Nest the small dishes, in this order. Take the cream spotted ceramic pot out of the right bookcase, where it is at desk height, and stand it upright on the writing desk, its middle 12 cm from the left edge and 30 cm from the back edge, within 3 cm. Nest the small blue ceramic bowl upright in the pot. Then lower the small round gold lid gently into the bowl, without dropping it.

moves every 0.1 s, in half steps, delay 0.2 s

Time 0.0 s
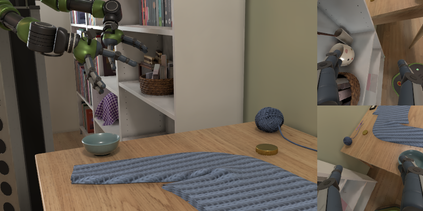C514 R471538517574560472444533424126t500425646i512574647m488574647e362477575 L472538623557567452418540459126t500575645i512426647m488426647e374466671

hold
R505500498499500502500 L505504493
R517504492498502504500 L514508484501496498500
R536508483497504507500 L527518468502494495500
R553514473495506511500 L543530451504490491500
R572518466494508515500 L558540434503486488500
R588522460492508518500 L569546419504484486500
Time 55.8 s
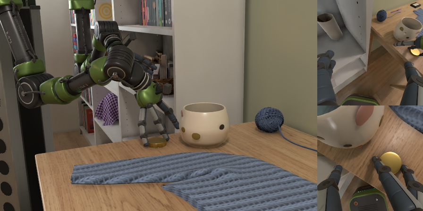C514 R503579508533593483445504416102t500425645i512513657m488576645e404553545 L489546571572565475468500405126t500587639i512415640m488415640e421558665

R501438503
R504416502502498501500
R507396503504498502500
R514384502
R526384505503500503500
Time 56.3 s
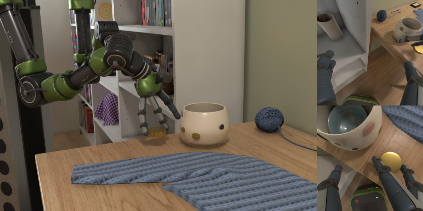C514 R504570508534593483446504416103t500425645i512513657m488576644e406552544 L489546571572565475468500405126t500587639i512415640m488415640e421558665

R545392507503500503500
R571418512
R595448513
R606474516
R606488516
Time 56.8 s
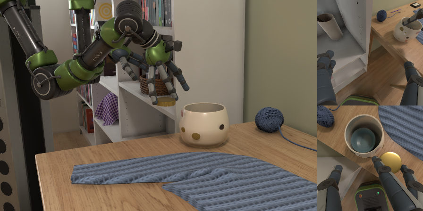C514 R512549509532594485446505416103t500425645i512513657m488576644e419545538 L489546571572565475468500405126t500587639i512415640m488415640e421558665

R589494516
R569496513
R541496507
hold
hold
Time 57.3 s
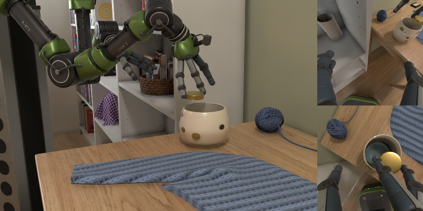C514 R531547511531594485446505416103t500425645i512513657m488576644e433535536 L489546571572565475468500405126t500587639i512415640m488415640e421558665

hold
hold
R511510496505500504500
R522522490509500509500
R531538485514498513500
R531550485518498514500
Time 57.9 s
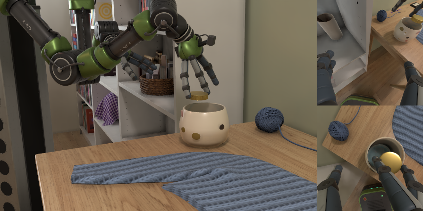C514 R533548511531594486446506416103t500425645i512513657m488576644e435534536 L489546571572565475468500405126t500587639i512415640m488415640e421558665

R522556490520498515500
R513556495522498514500
R509552500520498513500
R509546504518500513500
R510544507517500512500
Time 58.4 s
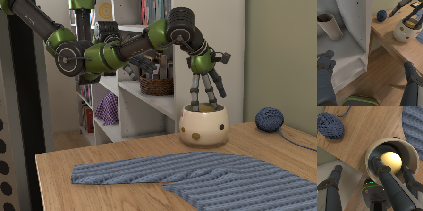C514 R538559509521598499446511417103t500425645i512513657m488576644e441526532 L489546571572565475468500405126t500587639i512415640m488415640e421558665

R512542507515500511500
R508538506512500507500
R505532504
R499526502504500502500
R497522501
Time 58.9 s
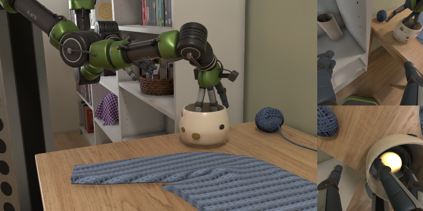C514 R541568510513599510445516418103t500425645i512513657m488576644e445519528 L489546571572565475468500405126t500587639i512415640m488415640e421558665

R499514502502500501500
R499508502
hold
hold
hold
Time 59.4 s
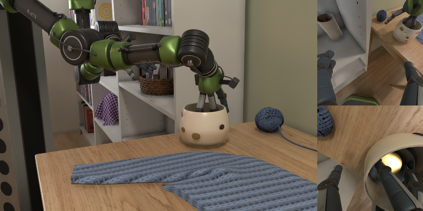C514 R541571510512599511445516418103t500425645i512514657m488577644e446518528 L489546571572565475468500405126t500587639i512415640m488415640e421558665

Rm500505498
Rm500509496
Rm500512494
Rm500513493
hold
Rm500509494
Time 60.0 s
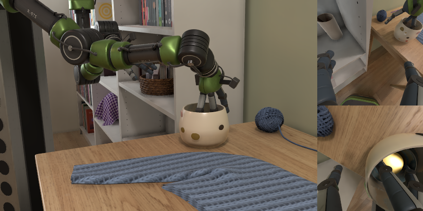C514 R541571510512599511445516418107t500425645i512518657m488581643e446518528 L489546571572565475468500405126t500587639i512415640m488415640e421558665

Rm500506496
Rm500503497
Rm500500499
Rm500497502
Rm500496504
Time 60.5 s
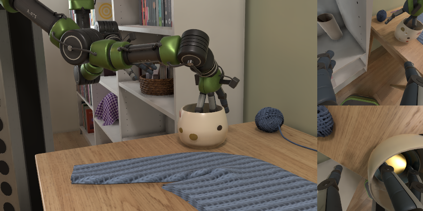C514 R541571510512599511445516418111t500425645i512522658m488584640e446518527 L489546571572565475468500405126t500587639i512415640m488415640e421558665

Rm500495504
Rm500495504
Rm500493504
Rm500492504
R498500504m500492502
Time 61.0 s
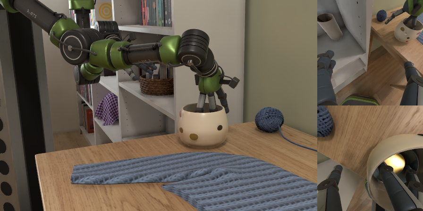C514 R541571510512599511445516418109t500425645i512519657m488582643e446518527 L489546571572565475468500405126t500587639i512415640m488415640e421558665

R498492504m500497500
R498482504m500501498
R497466503m500501497
R495452502m500502498
R492440503
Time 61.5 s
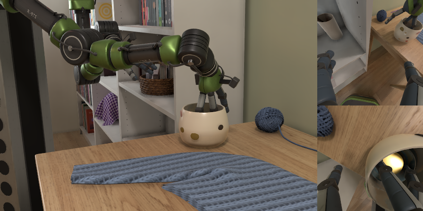C514 R541570510512599511445516418106t500425645i512517657m488580643e446518528 L489547571572565475468500405126t500587639i512415640m488415640e421558665

R490432502m500501501
R492418503m500500502
R490406502
R474400504497500497500m500499502
R450404504495500491500
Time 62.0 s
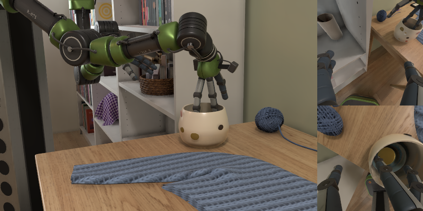C514 R540559510512599511445516418108t500425645i512517657m488583641e446518528 L489546571572565475468500405126t500587639i512415640m488415640e421558665

R418418507490500487500
R393434510488500484500
R383446512487500481500
R390456512487500481500
R410464510489500484500
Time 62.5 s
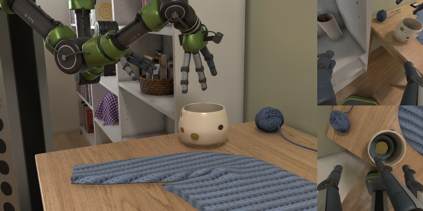C514 R529541511519598507446516417108t500425645i512517657m488582643e440526529 L489546571572565475467500405126t500587639i512415640m488415640e421558665

R433474508491498490500
R459484504
R479492504
R490498502500500500500
hold
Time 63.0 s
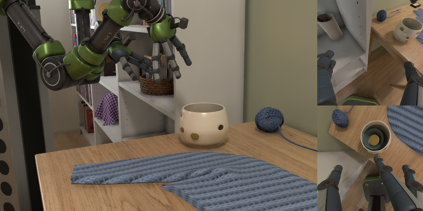C514 R513534512529596500448516416107t500425645i512517657m488582643e429537532 L489546571572565475468500405126t500587639i512415640m488415640e421558665

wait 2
Ri500504500m500499500
R499498502i500518500m500498501
Ri500539497m500495502
Ri500553491m500494503
Ri500542491m500494503
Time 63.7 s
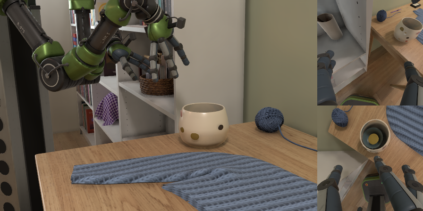C514 R512534513529596500448516416108t500425645i512519657m488581644e428537532 L489546571572565475468500405126t500587639i512415640m488415640e421558665

Ri500529490
Ri500516493
hold
Ri500506497
Ri500503498
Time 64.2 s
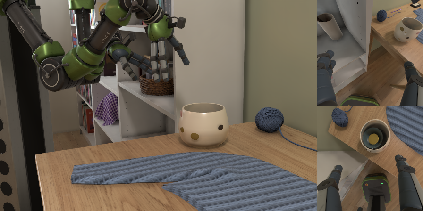C514 R512534513529596500448516416126t500425645i512568650m488574647e428537532 L489546571572565475468500405126t500587639i512415640m488415640e421558665

hold
hold
hold
hold
hold
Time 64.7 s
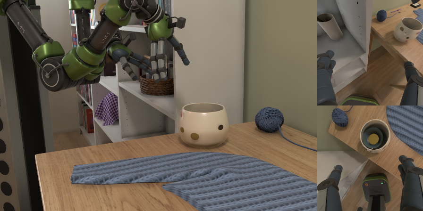C514 R512534513529596500448516416126t500425645i512574647m488574647e428537532 L489546571572565475468500405126t500587639i512415640m488415640e421558665

hold
hold
hold
hold
hold
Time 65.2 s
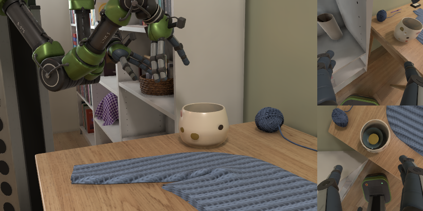C514 R512534513529596500448516416126t500425645i512574647m488574647e428537532 L489546571572565475468500405126t500587639i512415640m488415640e421558665

done
